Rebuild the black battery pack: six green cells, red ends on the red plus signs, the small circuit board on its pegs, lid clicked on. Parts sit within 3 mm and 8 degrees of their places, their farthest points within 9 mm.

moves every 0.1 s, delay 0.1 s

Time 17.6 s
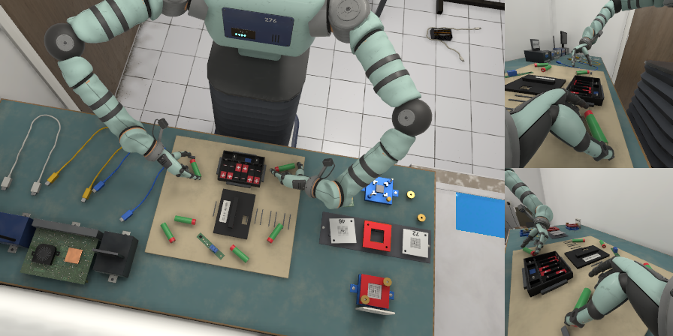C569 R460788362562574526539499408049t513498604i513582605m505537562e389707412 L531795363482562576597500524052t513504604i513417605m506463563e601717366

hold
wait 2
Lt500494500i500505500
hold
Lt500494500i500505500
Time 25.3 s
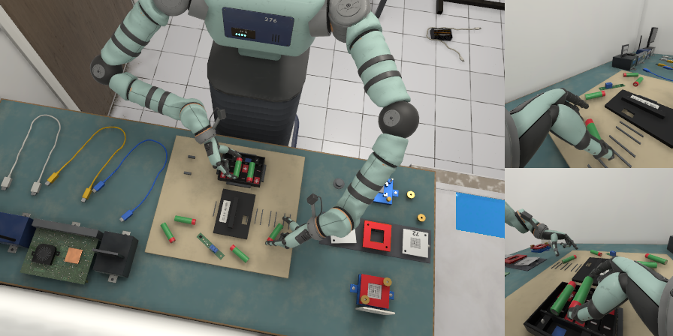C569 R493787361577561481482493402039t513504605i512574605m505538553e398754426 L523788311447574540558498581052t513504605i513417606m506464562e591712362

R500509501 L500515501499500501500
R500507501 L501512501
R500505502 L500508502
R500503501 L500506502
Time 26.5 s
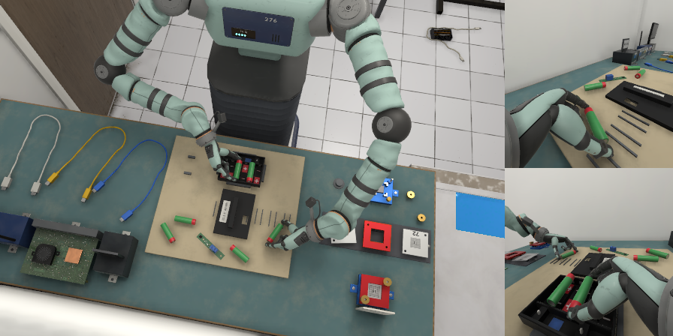C569 R493792361577561481482493402041t513503605i512575605m505538553e399757428 L523796311446574540559499581046t513501605i513421606m506464562e589719362

Rt500498500i500502500 Lt500496500i500503500
Rt500497500i500502500 Li500503500
Rt500494500i500506500m500499503 Lt500497500i500503500
Rm500500505 Lt500497500i500503500
Rm500500505 Lt500498500i500502500
Rm500500505 Lt500491500i500508500m500500498
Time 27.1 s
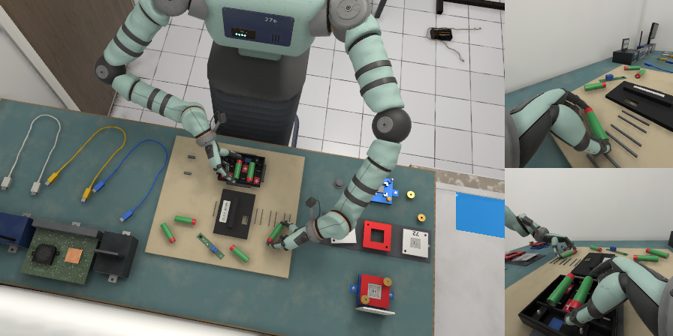C569 R493792361577561481482493402051t513496605i512582605m505537556e399757428 L523796311446574540559499581041t513497605i513424606m506464562e589719362

Rm500500504 Lt501485500i501515500m500500497
Rm500499504 Lt501484500i501516500
R499492500500499501500 L500492502t500483499i501517499m500500497
R498480499500498502500e492482486 L500480503m500500497
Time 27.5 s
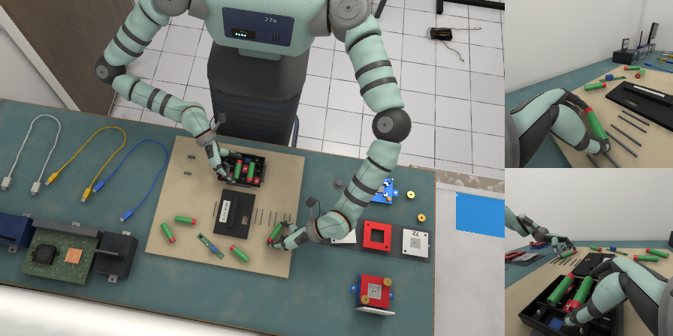C569 R493792361577561482482493402051t513496605i512583605m505537561e399757428 L523796311446574540559499581039t513496605i513426606m506463560e589719362

R497477497499495506500 L497473513499497502500t501483499
R494482493497492510500 L494473529499492505500m500500497
R492487491496490512500 L492479542499489507500
R491492491496490514500 L491489549498488507500
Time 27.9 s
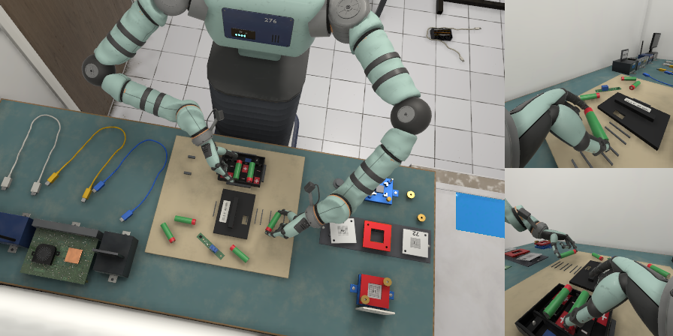C569 R490784358571569486492489401051t513496605i512583605m505536562e396747420 L520786319440572533551503586038t513496605i512426605m506463556e598712364

R491494491496490514500 L490495551499488507500m500500498
R491495491496490513500 L489498552500488507500
R490495490495491513500 L489501551501488506500
R491495491495491512500 L490503549502488505500m500499498e514553536
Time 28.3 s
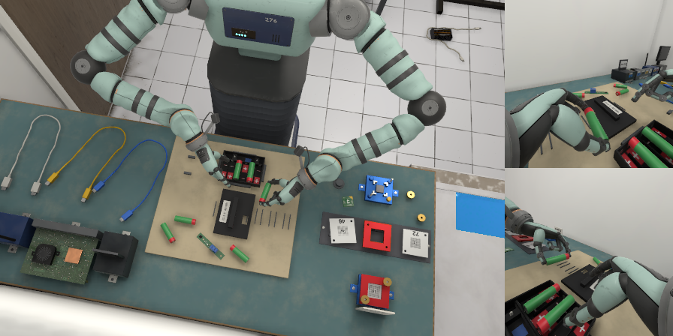C569 R486782354557582491510482402051t513496605i512583605m505536562e394733412 L515784341428567520533508594038t513496605i512426605m506463554e616727378

R491495492495491512500 L491505541502489505500e506544531
R490496491494491512500 L493508531502492504500
R491496491494491512500 L495507519501495502500
R491496491494492512500 L497503508
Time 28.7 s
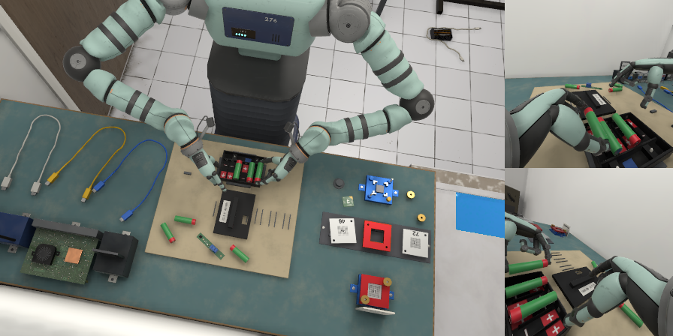C569 R482781350543590490528476407051t513496605i512583605m505536562e394723408 L511787357422562510519507598039t513496605i512426605m506462553e620746392

R491497491494492512500 L499500502500500501500
R491497491494492512500 L500499501
R491497491494492512500
R491498492494491511500e506483492
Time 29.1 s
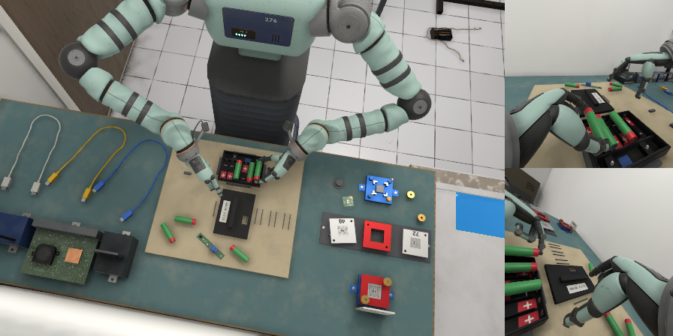C569 R477781345527595485544474414051t513496605i512583605m505536562e396715404 L511787358422561510518507598039t513496605i512426605m506462553e620749395

R491498492493491511500e505484493
R491498492493492511500
R491499492494492511500
R491499492493492512500
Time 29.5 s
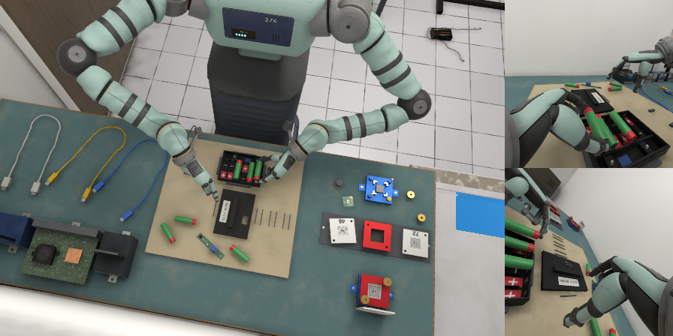C569 R473781340514596477559474424051t513496605i512583605m505536562e398708401 L511787358422561510518507598039t513496605i512426605m506462553e620749395

R491499492493492512500
R491500492493491511500
R492500492493491511500
R491501492493491511500
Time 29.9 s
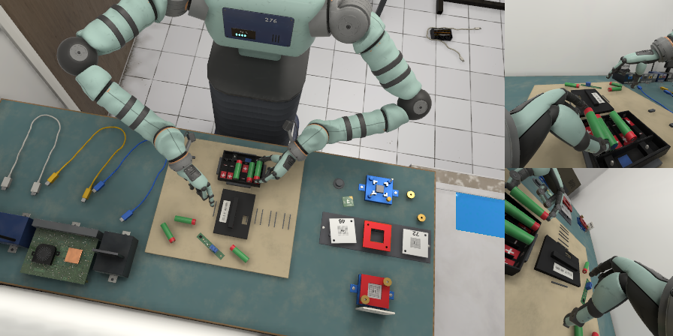C569 R468781336501594467573477436051t513496605i512583605m505536562e400704399 L511787358422561510518507598039t513496605i512426605m506462553e620749395

R490500492492491511500
R491501492492491511500
R491502493492491511500
R491501493491491511500
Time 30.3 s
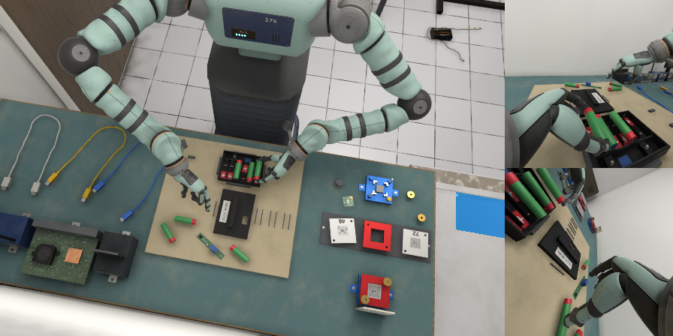C569 R464782331491589455585484450051t513496605i512583605m505536562e401703398 L511787358422561510518507598039t513496605i512426605m506462553e620749395

R491501493491491511500
R491502493491490510500
R490503493490490510500
R490504493490490510500
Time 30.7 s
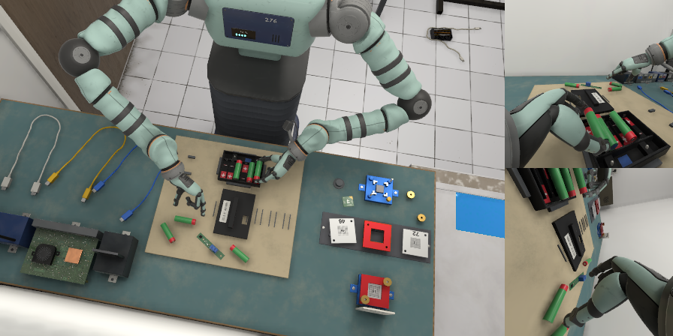C569 R459783327485579441593492465051t513496605i512583605m505536562e401704398 L511787358422561510518507598039t513496605i512426605m506462553e620749395

R491506493490490509500
R492510494491491507500
R494510496494494505500
R497504499497497502500
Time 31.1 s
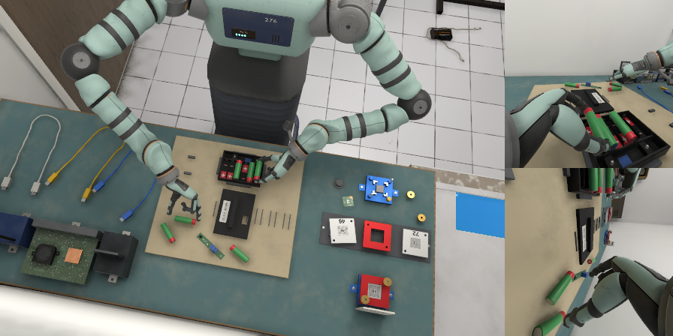C569 R456787323485568429598499479051t513496605i512583605m505536562e399711400 L511787358422561510518507598039t513496605i512426605m506462553e620749395

hold
hold
hold
R501506502500501500500 L500503501
